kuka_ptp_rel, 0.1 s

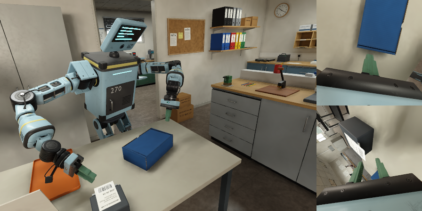R joints 59 84 -73 86 165 -20 15, 505 -519 95, 75 37 -55, -60 2 -80, 37. L joints 111 18 -105 84 103 -58 -26, 521 -2 163, 2 -34 -94, -100 -4 -1, 0. Torso joints 475. Base. Camera 1082 -746 607, -61 71 -35, 77 63 -5

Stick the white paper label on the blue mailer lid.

R: PTP_REL {A1 -4.18, A2 -0.17, A3 4.33, A4 -0.33, A5 -0.24, A6 0.30, A7 0.94}
